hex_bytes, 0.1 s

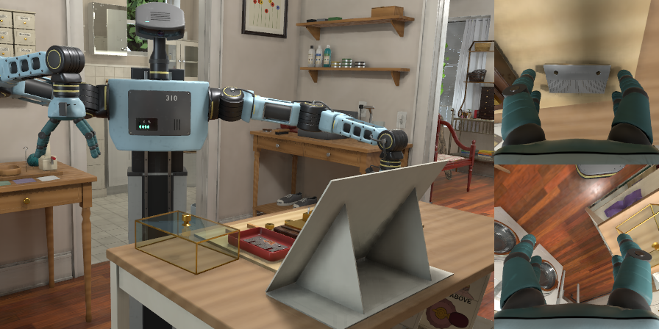R -434 194 1191, 0 100 0, 99 0 14, 112, tips 19 -66 131, 19 66 131, -19 66 131, -19 -66 131. L 431 389 1423, -1 100 0, 85 1 52, 112, tips 19 66 131, 19 -66 131, -19 -66 131, -19 66 131. Base. Camera 435, 1 18 98, 100 -3 0

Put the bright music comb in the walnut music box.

8008008008008008000008008008008008008008008008008008008008017FB840800800800000800800800800800800800800800800800800800800800
